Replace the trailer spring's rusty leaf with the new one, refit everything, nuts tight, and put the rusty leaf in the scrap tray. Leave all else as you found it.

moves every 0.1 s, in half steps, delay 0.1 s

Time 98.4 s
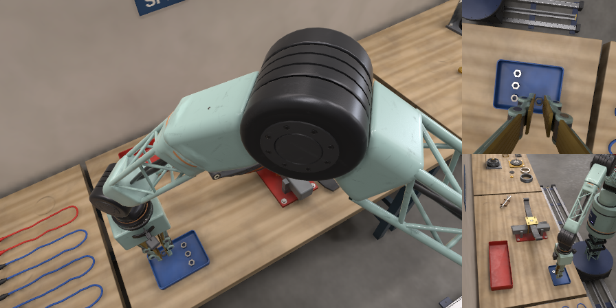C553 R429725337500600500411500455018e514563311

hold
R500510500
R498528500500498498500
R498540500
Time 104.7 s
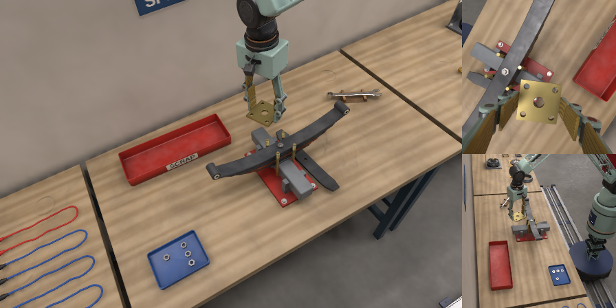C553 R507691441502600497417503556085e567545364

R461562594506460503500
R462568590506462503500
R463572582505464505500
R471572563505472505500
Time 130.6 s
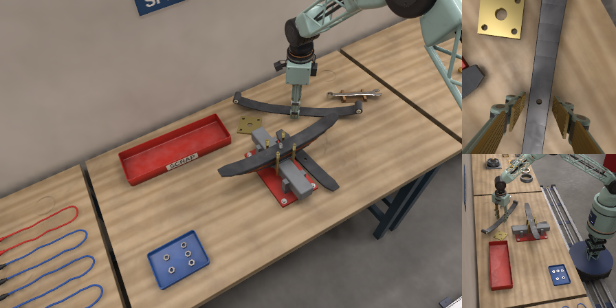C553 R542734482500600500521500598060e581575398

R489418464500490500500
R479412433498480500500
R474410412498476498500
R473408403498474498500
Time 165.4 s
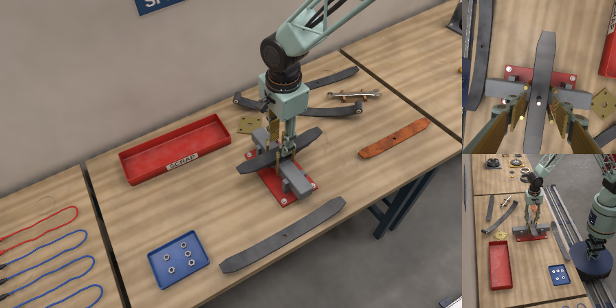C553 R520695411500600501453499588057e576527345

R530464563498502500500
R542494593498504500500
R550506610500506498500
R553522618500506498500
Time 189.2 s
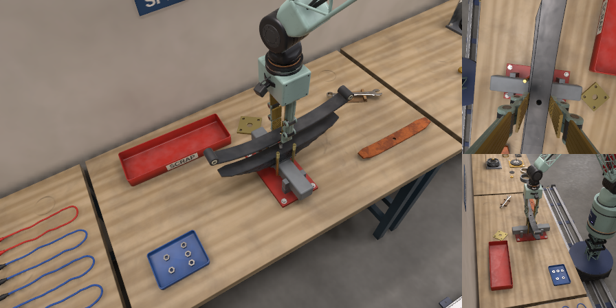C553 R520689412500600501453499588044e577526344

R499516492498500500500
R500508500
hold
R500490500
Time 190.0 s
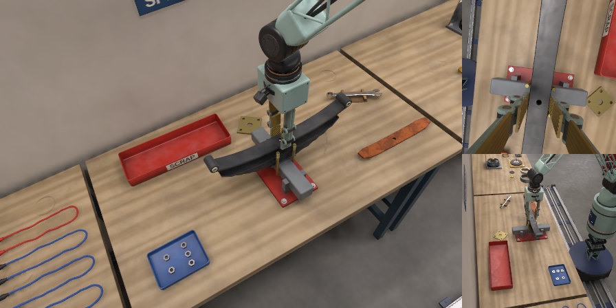C553 R519693411500600500453500588044e575528345

R502510500
R502510500
R500512500
R500514500
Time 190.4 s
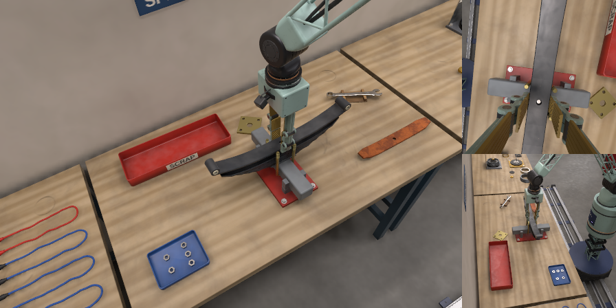C553 R520698411500600500453500588044e574530348

R500514498
R500510498
hold
R500494500
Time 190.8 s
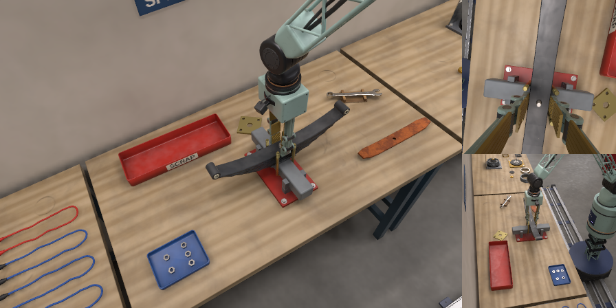C553 R520702411500600500453500588044e573531349

hold
hold
R500502500500500500513
hold
hold
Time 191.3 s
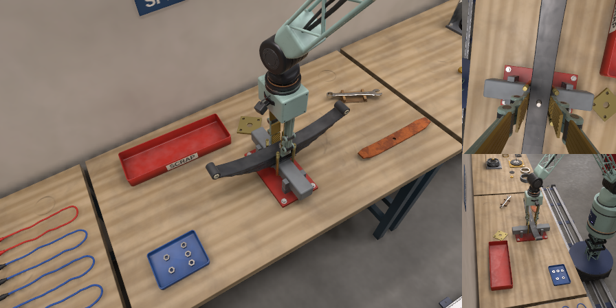C553 R519702411500600500453500588046e572532349

hold
hold
hold
R500472498
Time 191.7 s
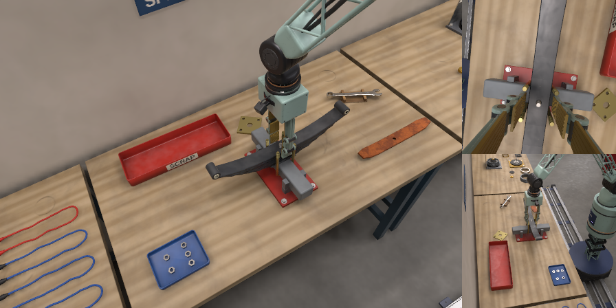C553 R519702411500600500453500588057e572532349

R498444498500498500500
R489426488500494500500
R473432474500486500470
R446448448500472500500
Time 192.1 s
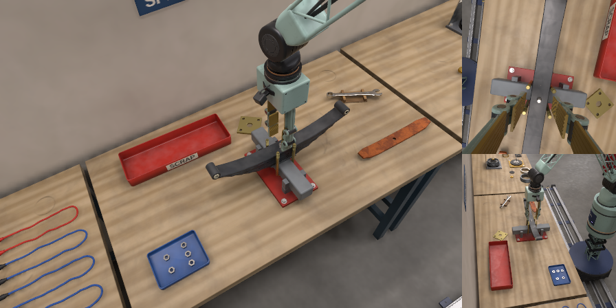C553 R517689408500600500449499586057e576525342

R423464427500460500500
R411476413498454498500
R407478409498454498500
R407478409498452500500
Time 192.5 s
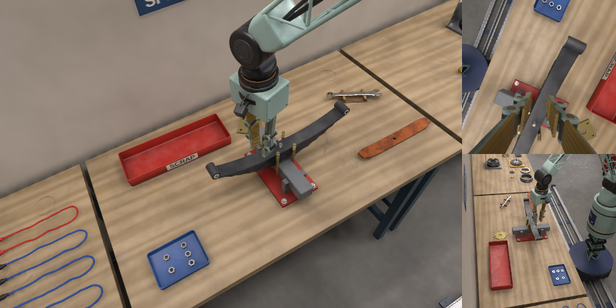C553 R499682391501600502424500565027e569523330

R403484410496452501500
R405494408496452501500
R405506408495452503500
R409530411495454503500
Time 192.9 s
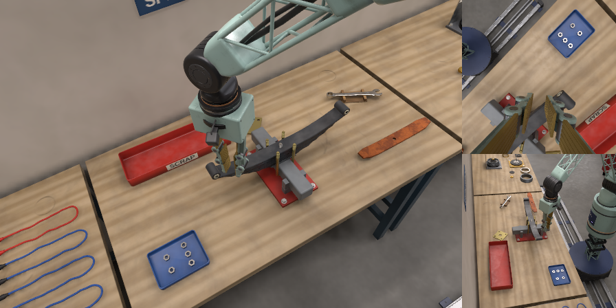C553 R479680371501600501406501534027e559525320

R414552418498456502500
R420570422498458502500
R423578425497460504500
R423584429497462506500
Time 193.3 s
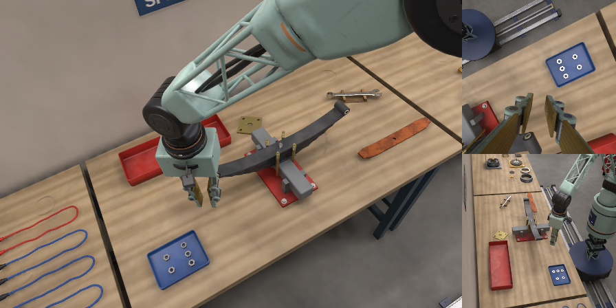C553 R461693354502600501400502503027e543534315

R425586427497462504500
R425584429497462504500
R425582429497462504500
R429580430497462506500
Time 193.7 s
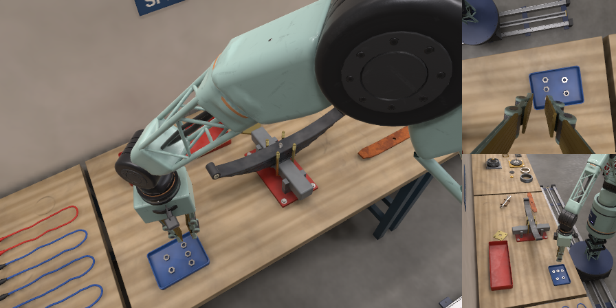C553 R445711339503600501403503474027e526548310

R434574437497466506500
R450558453499474506500
R468542469499484504500
R486520486
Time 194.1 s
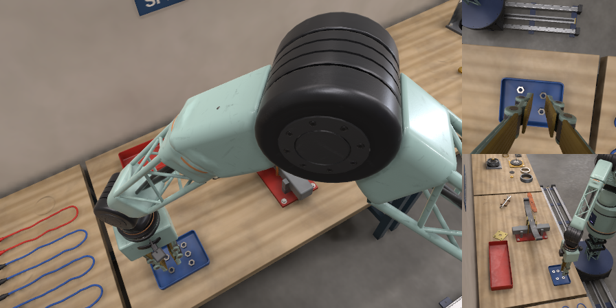C553 R434723328502600501411502455027e515558305

R494508497497498504500
hold
R500500502
hold
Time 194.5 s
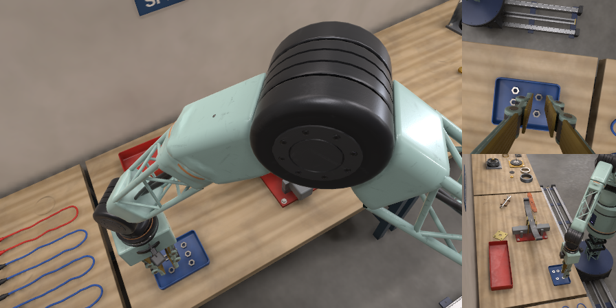C553 R433724328501600500411501454027e515558305

hold
R502522500500502502500
R502542500500504502500
R500548502500504500500
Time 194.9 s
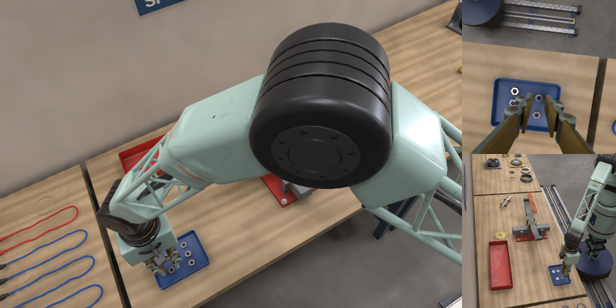C553 R434729328500600500410500456027e514560306

R500534500
R498520500
R500510500500500502472
hold
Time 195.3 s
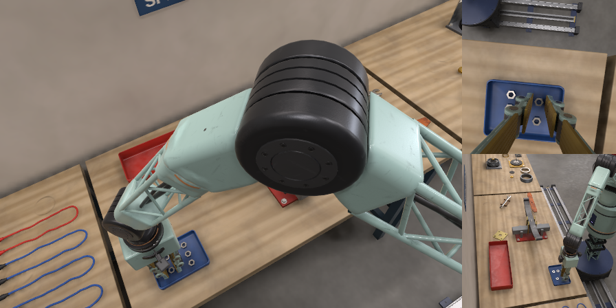C553 R434734328500600500410500457027e512564306

hold
hold
hold
hold
R500480500
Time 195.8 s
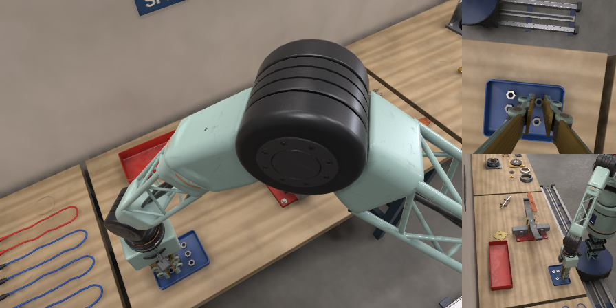C553 R434734328500600500410500457018e512563306

R500458500
R505444505
R514444514
R536442535
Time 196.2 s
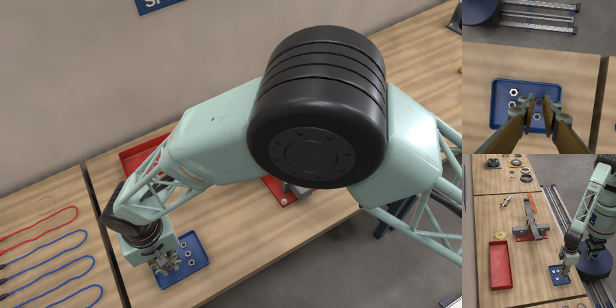C553 R434725328499600500410499457018e517557306

R557436554500502498500
R567432568
R575430573
R579428575
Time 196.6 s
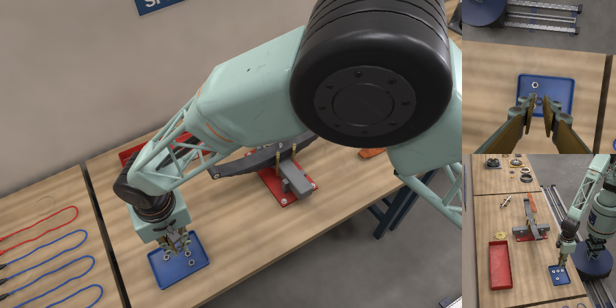C553 R446711340498600500410498457018e531544312

R577430575
R577430575501502496500
R577428575
R579428575
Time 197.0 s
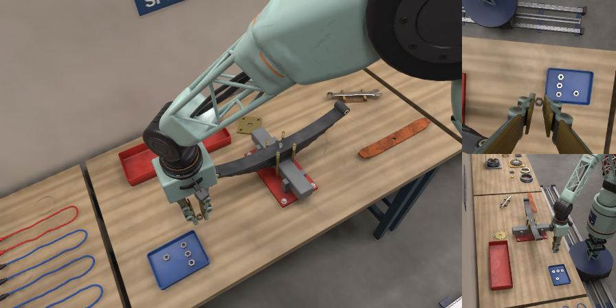C553 R463696356498600500409498458018e547532318

R577430575501502494500
R579438575
R578450577
R580476580
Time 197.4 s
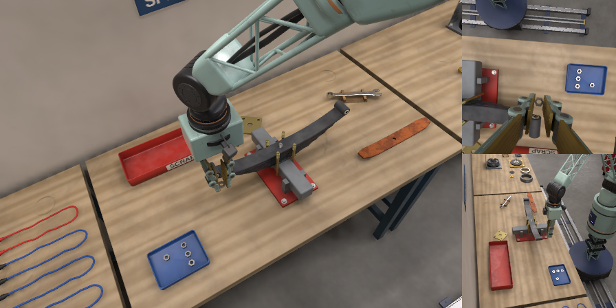C553 R480682372498600500409498459018e562524323

R582500580501502496500
R583518584
R589522587
R591524589
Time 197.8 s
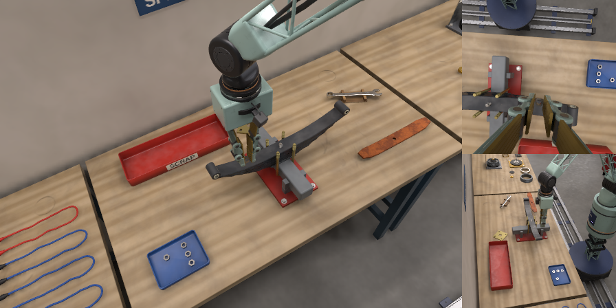C553 R498682390499600499409499460018e570524332

R589524587504502499500
R580526580
R568530566
R541536540503502496500
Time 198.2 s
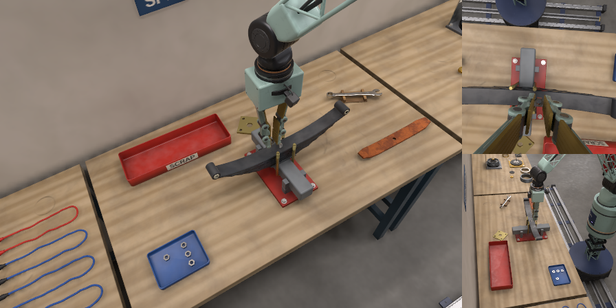C553 R516687407498600499408498460018e577525343

R518538517
R502526502
hold
hold
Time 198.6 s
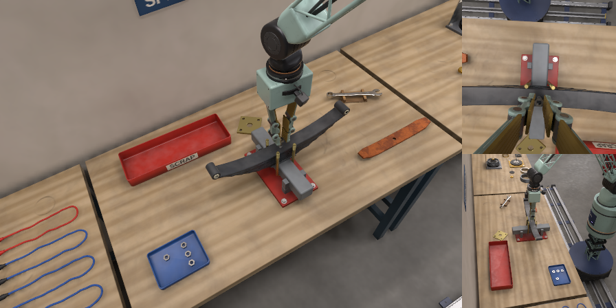C553 R520693411500600500408500461018e576528346

hold
R500508500
R500516500
R500520500
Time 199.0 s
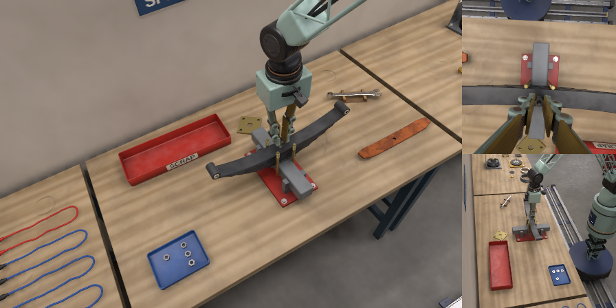C553 R520694411500600500408500461018e575528346

R500518500
R500514500
R500514500
R500508500
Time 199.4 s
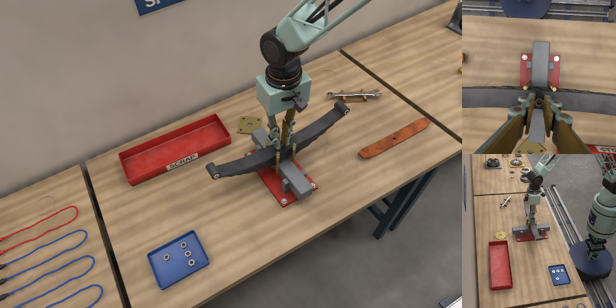C553 R520698411500600500408500461018e574530348

hold
hold
R500502500500532500500
R500502500500566500500
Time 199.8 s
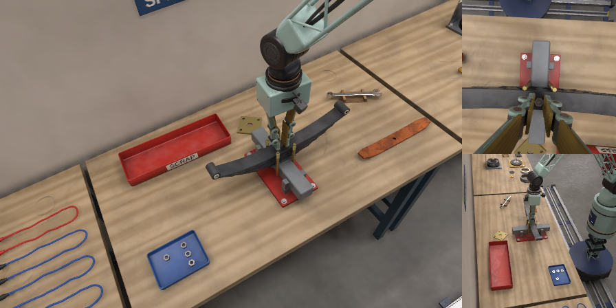C553 R520698411500600500407500464018e574530348

R500502500500580500500
R500502500500582500500
R500502500500566500510
R500502500500532500504
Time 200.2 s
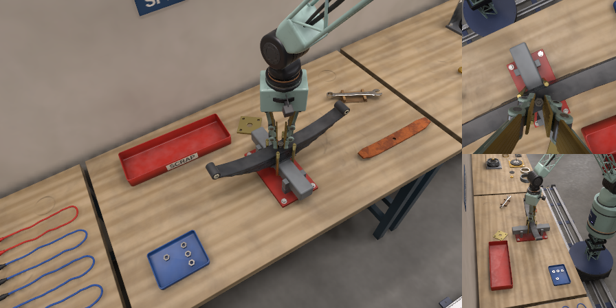C553 R520698411500600500402500521018e574530348

R500502500500508500500
R500500500
hold
hold
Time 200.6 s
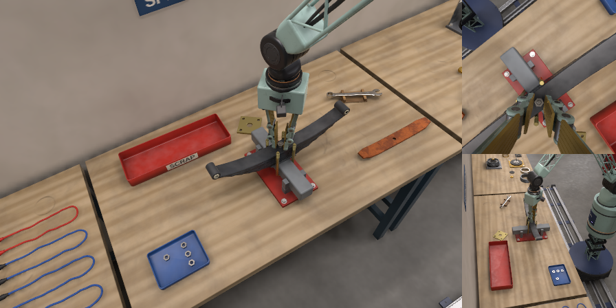C553 R520699411500600500404500529022e574530348

R501500506
R506504517
R505504523
R497502522
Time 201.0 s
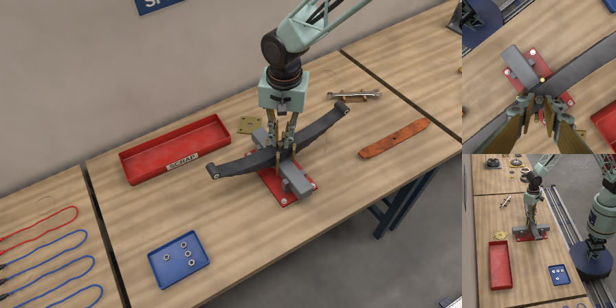C553 R521699414500600500404500529022e574531350

R488500498
R479500461
R482500443
R500500458
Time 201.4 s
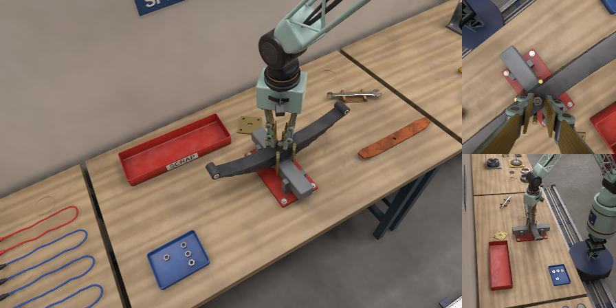C553 R518699408500600500404500529023e573530347

R518498498
R526498544
R518500559
R499500540
